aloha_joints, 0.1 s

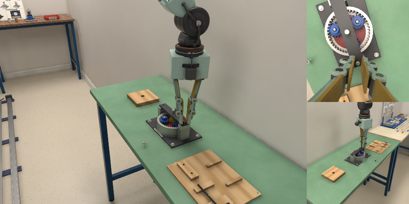R joints 21 45 94 0 41 103, 805 -304 102, 0 0 -100, 83 -56 0, 16. Torso joints 155. Base. Camera 256 -854 575, 52 71 -47, 80 -59 0
[0.373, 0.779, 1.644, -0.004, 0.716, 1.792, 0.09, 0.155, 0.000, 0.000, 0.000]

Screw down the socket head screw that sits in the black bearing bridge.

[0.373, 0.778, 1.645, -0.003, 0.715, 1.429, 0.09, 0.155, 0.000, 0.000, 0.000]
